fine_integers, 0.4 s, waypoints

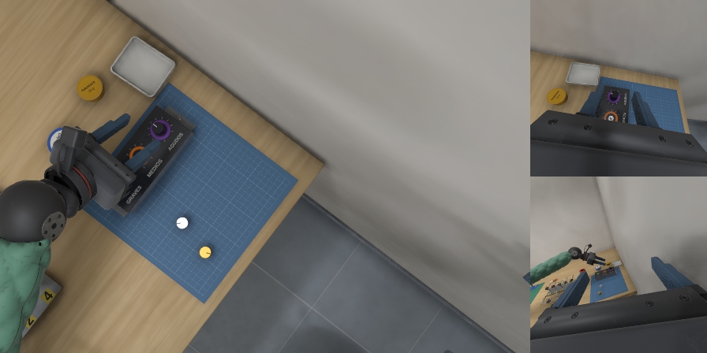R 553 162 1183, 34 93 -17, 94 -34 -1, 110. L 562 654 926, 76 -17 -63, -21 -98 1, 50. Camera 525 413 1821, 8 5 -100, 47 -88 -1
55306,16197,118274,-16088,-11167,-13489,11000,56182,65449,92552,27380,-2887,13001,4971

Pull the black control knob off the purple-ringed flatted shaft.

55297,16199,118278,-16075,-11165,-13504,11000,56786,65232,90932,27362,-2914,13109,3671
